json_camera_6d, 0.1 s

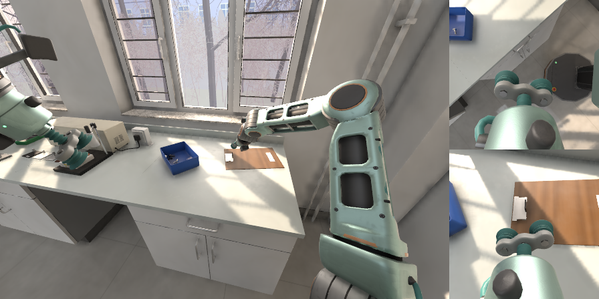R 70 -23 787, -14 22 96, 96 -21 19, 40. L -241 2 261, 34 56 75, 41 64 -66, 40. Camera 554, 0 -85 -52
{"right": {"position": [0.070, -0.023, 0.787], "rotation": [-0.247, -0.951, 0.185, 0.958, -0.212, 0.191], "gripper": 0.040}, "left": {"position": [-0.241, 0.002, 0.261], "rotation": [0.847, -0.531, 0.008, 0.405, 0.637, -0.656], "gripper": 0.040}}

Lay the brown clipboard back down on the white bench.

{"right": {"position": [0.071, -0.025, 0.783], "rotation": [-0.244, -0.956, 0.164, 0.959, -0.212, 0.189], "gripper": 0.040}, "left": {"position": [-0.241, 0.002, 0.261], "rotation": [0.847, -0.531, 0.008, 0.406, 0.637, -0.655], "gripper": 0.040}}
